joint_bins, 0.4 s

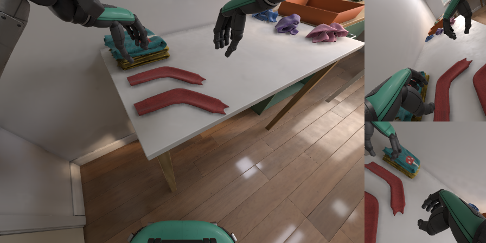R joints 118 49 -77 102 76 -70 31, 638 -121 912, 9 3 -100, 91 41 9, 29, tips 15 25 124, 21 69 126, 4 69 125, -12 70 122, -28 72 109. L joints 81 43 -36 105 63 -74 10, 649 135 897, 22 -13 -97, -80 54 -26, 49, tips 15 -14 125, 21 -76 126, 4 -78 126, -12 -75 121, -27 -80 110. Torso joints 81. Base. Head 0 32. Camera 245 0 1087, 59 0 -80, 0 -100 0

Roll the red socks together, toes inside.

121 118 131 114 147 134 88 79 128 128 128 128 128 128 128 128 128 128 128 128 128 128 128 132 126 126 114 145 119 101 77 128 121 126 128 134 127 128 132 127 128 128 128 128 133 128 128 128 128 128 128 128
